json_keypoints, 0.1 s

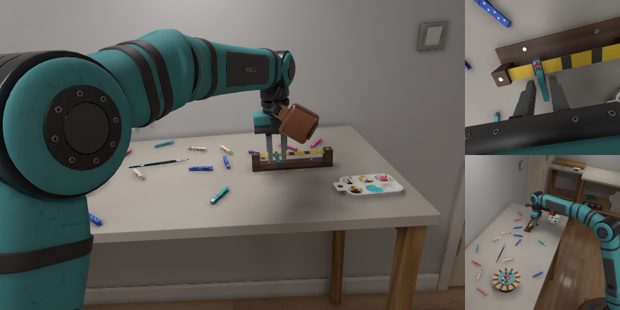R 853 -106 51, 0 0 -100, 32 -95 0, 23. Camera 130 -291 386, 84 36 -40, 36 -93 -9
{"arm": {"points": [853.3, -106.5, 170.9, 846.1, -85.8, 50.9, 860.1, -126.9, 50.9]}}

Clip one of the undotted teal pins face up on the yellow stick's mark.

{"arm": {"points": [853.4, -105.5, 170.4, 845.0, -81.6, 50.5, 861.2, -129.0, 50.4]}}
